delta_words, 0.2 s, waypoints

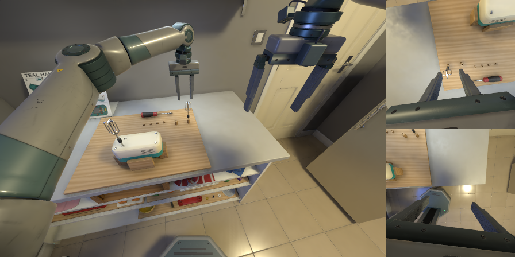R 225 208 312, 0 100 0, 100 0 0, 128. L -41 336 591, 0 100 -2, -98 -1 -20, 52. Base. Camera 1401, 0 69 73, 100 0 0

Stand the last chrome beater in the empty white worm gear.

R right 0 L right 13 down 15 away 15 tipaway 1 B500500500
